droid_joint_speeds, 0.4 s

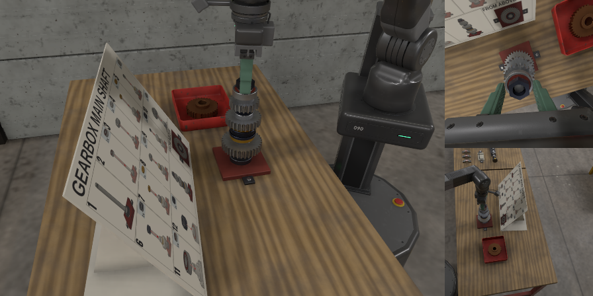R joints 31 37 61 0 82 -136, 516 -346 211, 0 0 -100, -96 -27 0, 46. Torso joints 380. Base. Camera 1137 -200 537, -75 -23 -61, -31 95 2

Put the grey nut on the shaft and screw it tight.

[0.00, 0.00, -0.01, 0.00, 0.01, 0.24, 1.00, 0.000, 0.000, 0.000, 0.000]
